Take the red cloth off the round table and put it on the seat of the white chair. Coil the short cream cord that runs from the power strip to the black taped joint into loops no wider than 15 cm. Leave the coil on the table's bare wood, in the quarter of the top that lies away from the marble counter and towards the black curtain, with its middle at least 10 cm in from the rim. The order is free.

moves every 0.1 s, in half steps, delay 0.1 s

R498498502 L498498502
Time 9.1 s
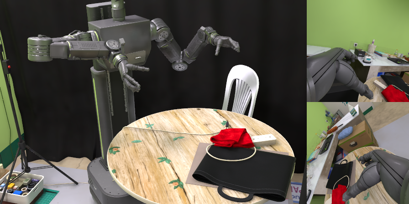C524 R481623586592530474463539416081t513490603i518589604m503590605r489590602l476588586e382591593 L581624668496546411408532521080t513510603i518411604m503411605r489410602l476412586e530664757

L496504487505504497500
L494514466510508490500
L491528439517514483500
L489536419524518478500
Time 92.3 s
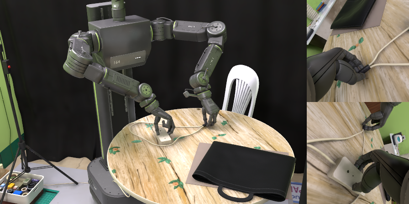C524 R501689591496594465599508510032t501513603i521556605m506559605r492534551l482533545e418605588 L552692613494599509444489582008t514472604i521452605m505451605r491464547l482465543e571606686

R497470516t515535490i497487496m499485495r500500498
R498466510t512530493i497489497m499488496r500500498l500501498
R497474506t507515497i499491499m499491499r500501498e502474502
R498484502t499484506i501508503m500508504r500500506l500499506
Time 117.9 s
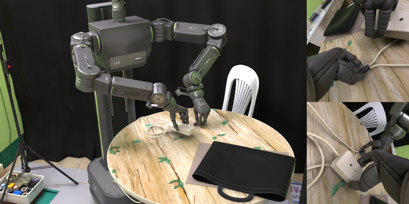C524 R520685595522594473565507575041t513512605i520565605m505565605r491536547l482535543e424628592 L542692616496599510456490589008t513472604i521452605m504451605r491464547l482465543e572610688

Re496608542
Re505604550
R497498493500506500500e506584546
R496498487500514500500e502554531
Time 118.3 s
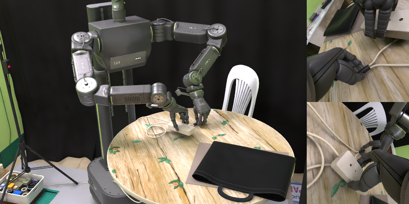C524 R520685595522594473565507576041t513512605i520565605m505565605r491536547l482535543e424645599 L542692616496599510456490589008t513472604i521452605m504451605r491464547l482465543e572610688

R494498477498526500500
R494498466498538500500
R491500458500548500500
R490502453500554498500
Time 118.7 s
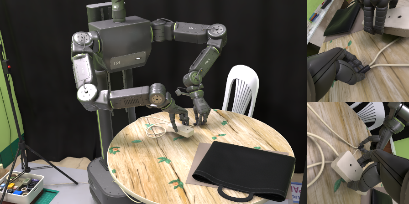C524 R519685590516594469578507562041t513512605i520566605m505565605r491536547l482535543e423648600 L542692616496599510456490589008t513472604i521452605m504451605r491464547l482465543e572610688

R488508455500554498500
R487512461498550498500
R489516470500540500500
R492518478502528502500
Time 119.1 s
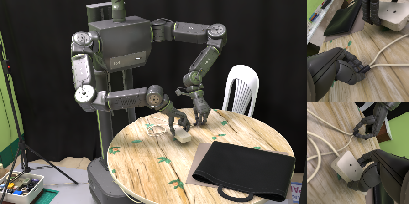C524 R517687583508594466592506540041t513512605i520566605m505565605r491536547l482535543e421650601 L542692616496599510456490589008t513472604i521452605m504451605r491464547l482465543e572610688

R494520487504518503500
R497518493
R498512498
hold
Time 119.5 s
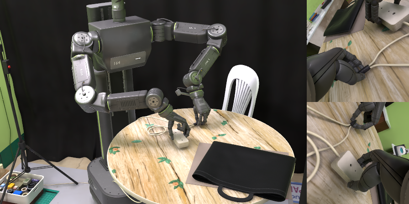C524 R516690581503594467595507530041t513512605i520566605m505565605r491536547l482535543e421651602 L542692616496599510456490589008t513472604i521452605m504451605r491464547l482465543e572610688

Lt502480492i496513494m501508496
hold
hold
Rt501522495i499488498m500489497 Lt503479492i498512495m499507497
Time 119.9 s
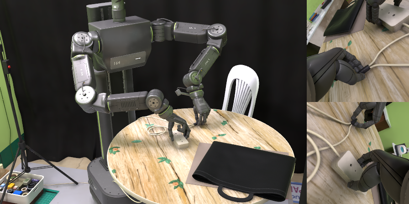C524 R516691581503594467595507530041t513512605i520566605m505565605r491536547l482535543e421651602 L542692616496599510456490589008t513472604i519452605m506452605r491464547l482465543e572610688

Rt499500500i500499500m500499500
Rt500499500i500501500m500501500
Rt500499500i500502500m500502500
Rt501500500i500502500m500502500
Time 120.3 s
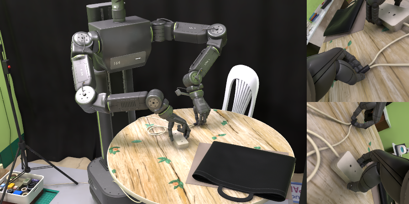C524 R516691581503594467595507530045t513509605i520567605m505567605r491536547l482535543e421651602 L542692616496599510456490589008t513472604i518452605m505451605r491464547l482465543e572610688

Rt500499500i500503500m500503500
Rt500493499i500508500m500508500r500500501l500500502
Rt500489499i500513500m500513500r500498505l500499503
Rt500490500i500512500m500512500r500499504l500498505
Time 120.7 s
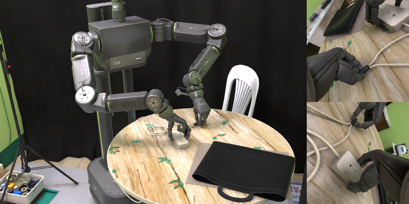C524 R516691581503594467595507530061t513503604i520576606m505576605r491535549l482535544e421651602 L542692616496599510456490589008t513472604i518452605m505451605r491464547l482465543e572610688

Ri500506500m500506500
Ri500501500m500501500r500500502l500500502
Rt500501500i500498500m500499500l501500501
Rt500501500r500500502l501500501
R499494504r500500502l500500501
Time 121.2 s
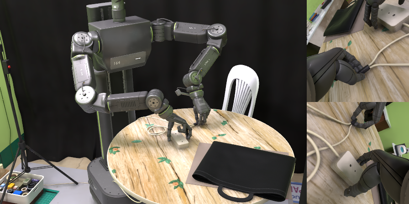C524 R516691581503594467595507530070t513498604i520580606m505581605r491534553l482533548e421651602 L542692616496599510456490589008t513472604i518452605m505451605r491464547l482465543e572610688

R499484508l500500501
R498468512l500500501
R497454516500494502500r500499501
R496442522501484506500
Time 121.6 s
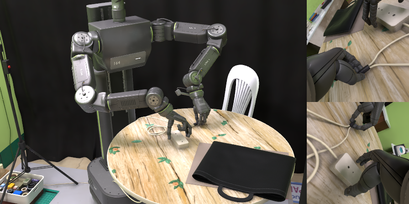C524 R516687582503594467595507531070t513498604i520580605m505581605r492534555l482533550e421650601 L542692616496599510456490589008t513472604i518452605m505451605r491464547l482465543e572610688

R494440519490462510500
R494442513473436513500
R493454505460408517500e514438470
R494468497451388522500e519420465
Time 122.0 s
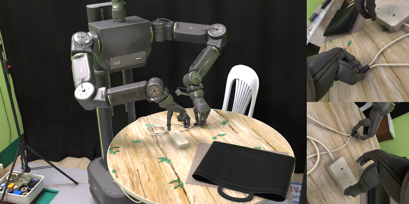C524 R516678584508590458581519556070t513498604i520580605m505581605r492534555l482533550e422643597 L542692616496599510456490589008t513472604i518452605m505451605r491464547l482465543e572610688

R494480491448376527500e525404464
R492486488446372529500e528400469 Lt502479492i500511495m499508496
R492488488446370531500e535388474
R492490488448370531500e538392483
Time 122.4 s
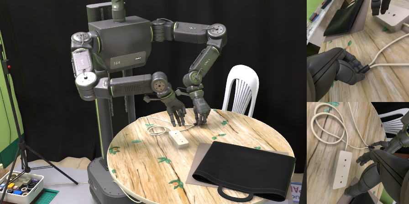C524 R516675582531578446523549584070t513498604i520580605m505581605r492534555l482533550e426627592 L542692616496599510456490589008t513472604i520452605m505452605r491464547l482465543e572610688

R492492486448370531500e538396491
R492494486448370531500e535408498
R493494484446370531500e534424502
R494494487445370533500e527428507 Le497498493
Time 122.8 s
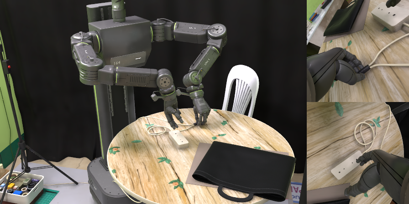C524 R516673580556570455457570557070t513498604i520580605m505581605r492534555l482533550e431611591 L542692616496599510456490589008t513472604i521452605m505452605r491464547l482465543e572610688

R494494487445370533500e525446507
R496494487445370533500e517452507
R498498487447370533500
R500498488445370533500
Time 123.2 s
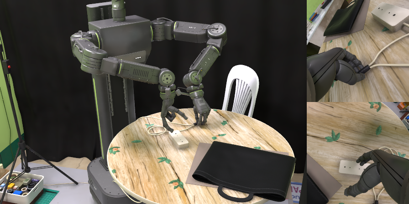C524 R516673578567572484426564479070t513498604i520580605m505581605r492534555l482533550e434603592 L542692616496599510456490589008t513472604i521452605m505452605r491464547l482465543e571609688

R502498490445370533500
R503498492445370533500
R503500494445370535500
R505500495445372535500
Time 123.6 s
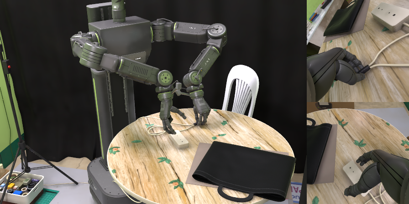C524 R516673577556583507457536417070t513498604i520580605m505581605r492534555l482533550e434598592 L542692616496599510456490589008t513472604i521452605m505452605r491464547l482465543e571610688

R505504497445372533500
R507504497445372533500
R506506501445370533500e485494495
R506506501445370535500e481504492
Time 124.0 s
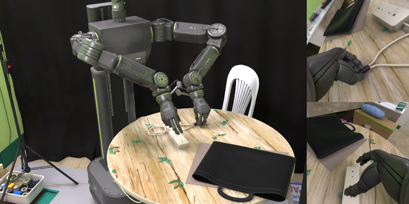C524 R517674577534593512514507401070t513498604i520580605m505581605r492534555l482533550e432595592 L542692616496599510456490589008t513472604i521452605m505452605r491464547l482465543e571609688

R506508503445370535500e481508492
R505510505445370533500e483514493
R505512507445372533500e489518494
R503514507445372533500e491520494
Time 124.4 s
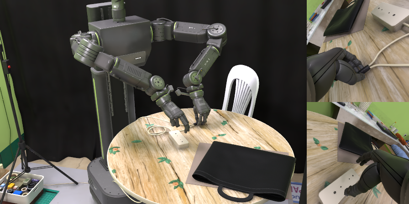C524 R517676577510599498577491437070t513498604i520580605m505581605r492534555l482533550e429596591 L542692616496599510456490589008t513472604i521452605m505451605r491464547l482465543e571609688

R504518509447374533500e517496505
R504522511449378531500e543472518
R504518511459402525500e551462524
R503508505473440513500e538476517
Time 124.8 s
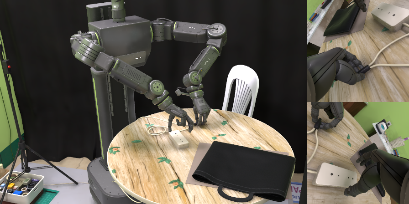C524 R518680578502596474600499502070t513498604i520580605m505581605r492534555l482533550e433594592 L542692616496599510456490589008t513472604i521452605m505451605r491464547l482465543e571609688

Re519488510
R498500502
hold
hold
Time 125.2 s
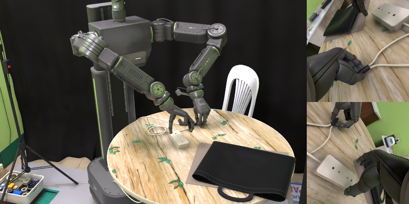C524 R518680578503595469599501514070t513498604i520580605m505581605r492534555l482533550e435592593 L542692616496599510456490589008t513472604i521452605m505451605r491464547l482465543e571609688

R498510498493494503500e508508501
R499524494489488506500e512522500
R500538490488482508500
R501546486488482508500e551506522
R499542486e556498527
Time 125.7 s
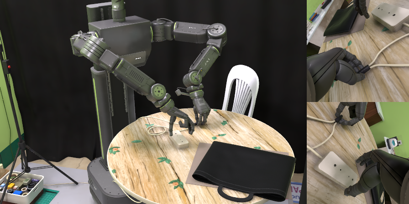C524 R518685576502593464597506522070t513498604i520580605m505581605r492534555l482533550e439595594 L542692616496599510456490589008t513472604i521452605m505451605r491464547l482465543e571609688

R498534487493494503500
R498522491
R497514495 Lt503479492i497511496m500508497
hold
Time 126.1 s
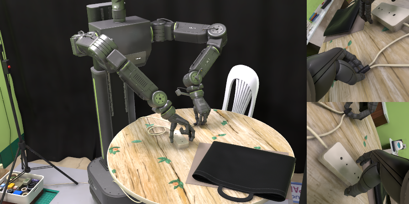C524 R519690574502592461597508524070t513498604i520580605m505581605r492534555l482533550e444595597 L542692616496599510456490589008t513472604i521452605m505451605r491464547l482465543e571610688

hold
hold
R497500504
hold
hold
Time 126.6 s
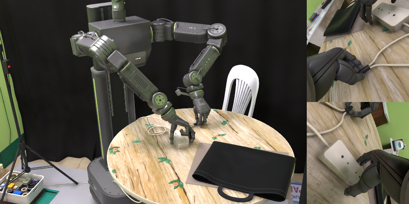C524 R519691573502592461597508524070t513498604i520580605m505581605r492534555l482533550e444596597 L542692616496599510456490589008t513472604i520452605m505451605r491464547l482465543e571609688

hold
Rt500506500i500495500m500494500
R495500505500500498500t500512500i500489500m500489500
Rt500512500i500489500m500488500
Rt500512500i500489500m500488500
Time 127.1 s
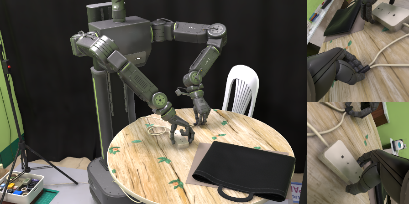C524 R519691573502592461597508524050t513508604i520571606m505571605r492534555l482533550e444596597 L542692616496599510456490589008t513472604i520452605m505451605r491464547l482465543e571609688

Rt500511500i500488500m500488500
Rt500499500m500501500
Rt501515498i499495499m500494498r500500499
R497500504t502533491i498489497m500487495r500500498l501500498
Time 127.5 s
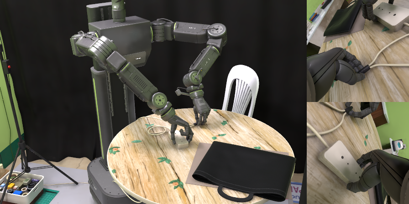C524 R519691573503592462597507524044t513509605i520564606m505566605r492534555l482533550e443596597 L542692616496599510456490589008t513472604i520452605m505451605r491464547l482465543e571609688

Rt504544484i498483495m499481493r500500497
R497498504t504541485i498481495l501500498
R495490503500504500500t504541485i498478495m499478493r500500498l500500498 L498498500
R491482502502510502500i498477494r500500498l500500498 L498498500500498502500
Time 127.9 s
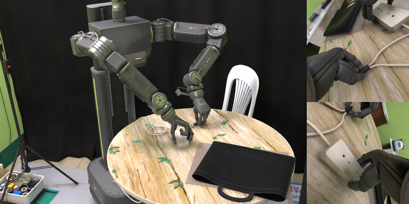C524 R519690573502592461597507524041t513513604i519566605m504566605r492533552l482533547e443596596 L542692616496599510456490589008t513472604i520452605m505451605r491464547l482465543e571609688

R483474503502522502500t504541484r500500498l500500498 L498498498500496502500
R477472504502532500500e453510477 L498500498500494500500
R469472504500542500500r500500498l500501498e438524470 L497500495500494500500
R463478503500550498500e444524475 L497500495500494500500
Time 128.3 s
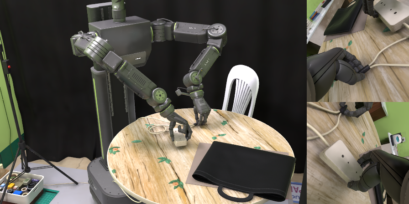C524 R515687574496593463599508509041t513512604i519566605m504566605r492533550l482534545e436597593 L542692616495599509454489588008t513472604i520452605m505451605r491464547l482465543e571610687

R458482505498558500500e459522482 L497500493500494500500
R456488508498562500500r500501499l500501499e474518489 L497498495498494500500
R455490512498566500500e485512493 L497498495498494500500
R453494514500566500500e491508496 L496500497500494500500
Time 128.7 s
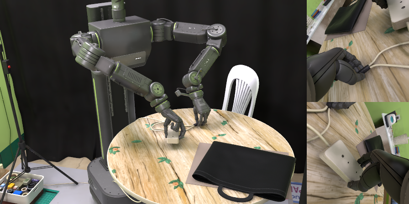C524 R508684575483592465597508475041t513512604i519566605m504566605r492534548l482535544e430600591 L542692614495599509451490586008t513472604i520452605m505451606r491464547l482465543e571610686

R450494515500566500500e500502500 L498500498
R450496517500566500500t503541484r500501499l500500499 L498500498500496500500
R452496520500564500500
R454498520500564500500
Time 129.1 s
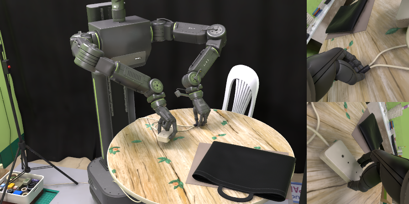C524 R500684578473593474581507442041t513512604i519566605m504566605r492535548l482535543e430600591 L542692614494599509449490585008t513472604i520452605m505451606r491464547l482465543e570610686

R456500520502566502500e519500506
R457500523502566502500r499501499e527496509
R461500525502566502500e540482515 L500500500
R464502528504566503500e541478518 L500500500
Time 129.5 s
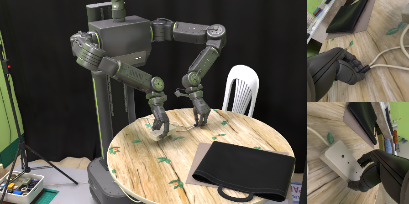C524 R493684581465593486554508417041t512512604i519566605m504566605r491536547l481535542e433600592 L542692614494599509449490585008t513472604i520452605m505451606r491464547l482465543e570610685

R468502531503566505500e547480521 L500498500500502500500
R472504531505566505500e547478523
R475502534506566503500e554476528 L500500500500504498500
R479502537508566503500e551472530 L500500500500504498500
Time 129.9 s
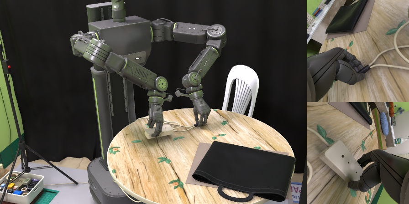C524 R488685587461592502520510403041t512512604i519566605m504566605r491536547l481535542e440596595 L542692614494599509449490586008t513472604i520452605m505451606r491464547l482465543e570610686

R483500540508566501500e549478529 L500500500500504500500
R486500542508566501500e542484526 L500500500500504500500
R488500545506566501500e534490523 L500500500500506500500
R492500545506566501500e533492522 L500498500500506500500
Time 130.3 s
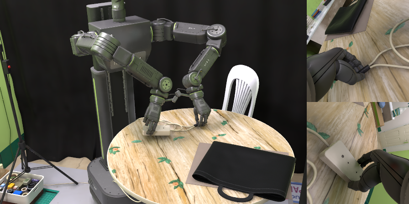C524 R485685595465591521479514403041t512512604i519566605m504566605r491536547l481535542e447592599 L542692613495599509452490587008t513472604i520452605m505451605r491464547l482465543e570610686

R493498548506566499500e531490522 L500498502500510500500
R499496549506566499500e521494516 L502498502500512500500
R501492549507566497500e515500509 L501500504500518500500
R505492548507566497500e511504506 L501500506498520500500
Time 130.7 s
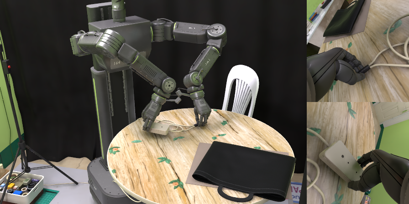C524 R485685602475591533449517416041t512512604i519566605m504566605r491536547l481535542e451591602 L543692614495599510458489590008t513472604i520452605m505451606r491464547l482465543e571609687

R510492547505564497500e506504503 L501500508498524500500
R514490545505564497500e508506503 L502498509500524500500
R516490546505564497500 L502498511500524500500
R519490542505564497500 L502498511500522500500
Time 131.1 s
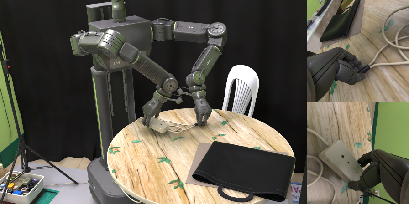C524 R488683610491590542422520440041t512512604i519566605m504566605r491536547l481535542e452591603 L543692615497599510470490595008t513472604i520452605m505451605r491464547l482465543e572608689

R521492538503562496500t502541484m501478493 L500500510500520500500
R522494533502556498500 L501500508500516500500
R520496526500546498500
R515498519500534498500 L499498506500506500500
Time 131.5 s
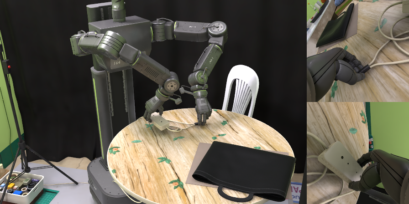C524 R493683616507590543407521471041t509513604i520565605m506567605r491536547l481535542e452593602 L544692616498599510480490597008t513472604i520452605m505451605r491464547l482465543e573607691

R508498512500522498500
Rt507541484i498479494
Lm499509495
L498500502
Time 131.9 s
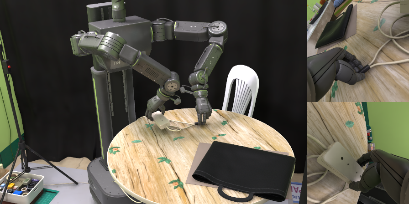C524 R494683617511590543405522478041t510513604i520565605m507567605r491536547l481535542e452593602 L544692616498599510480490598008t513472604i520452605m505452605r491464547l482465543e573607692

hold
hold
Rt508541484
R498500500500502500500
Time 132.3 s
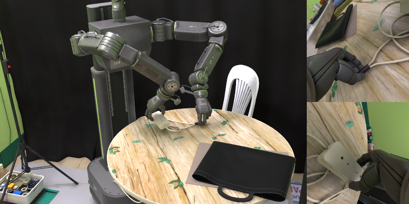C524 R494683617511590543405522477041t511512604i520565605m507567605r491536547l481535542e452593602 L544692617498599510480490598008t514472604i520452605m504452605r491464547l482465543e573607692

R500500502498510500500 L497498504500498498500
R503502507498524498500 L499498508502494498500
R506502511499540496500 L500498512502490498500
R512504514499556496500 L499498514500490500500
